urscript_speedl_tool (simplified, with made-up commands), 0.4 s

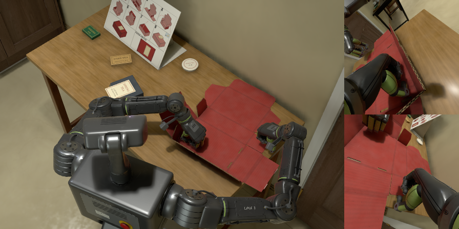R 353 1470 954, -1 100 0, -58 -1 81, 5, tips 16 17 107, 19 32 83, 6 43 74, -10 40 66, -22 39 60. L 67 1492 960, -3 100 1, -80 -3 60, 5, tips 16 -17 106, 19 -31 83, 6 -44 74, -10 -40 66, -21 -39 60. Base. Camera 1497, -1 80 60, 100 1 0

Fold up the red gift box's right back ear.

right: speedl(in_tool([-0.021, -0.001, 0.074, 0.01, 0.01, 0.06]), a=5)
right: rq_move(240)
right: set_thumb([0.000, 0.000, 0.000])
right: set_index([0.000, 0.000, 0.000])
right: set_middle([0.000, 0.000, 0.000])
right: set_ring([0.000, 0.000, 0.000])
right: set_little([0.000, 0.000, 0.000])
left: speedl(in_tool([0.001, -0.001, 0.052, 0.00, 0.00, 0.00]), a=5)
left: rq_move(242)
left: set_thumb([0.000, 0.000, 0.000])
left: set_index([0.000, 0.000, 0.000])
left: set_middle([0.000, 0.000, 0.000])
left: set_ring([0.000, 0.000, 0.000])
left: set_little([0.000, 0.000, 0.000])
set_base([0.000, 0.000, 0.000])
